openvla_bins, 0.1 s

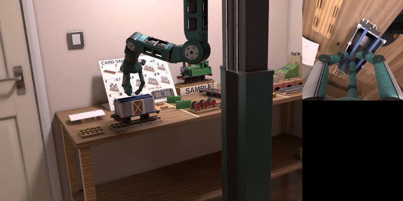R -86 -40 1388, 3 95 31, 41 27 -87, 24, tips 0 -22 153, 17 10 152, -17 10 152. Base. Camera 436, -7 -97 -24

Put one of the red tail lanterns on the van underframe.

128 128 128 128 128 128 40 128 128 128 128 128 128 128 128 128 128 128 128
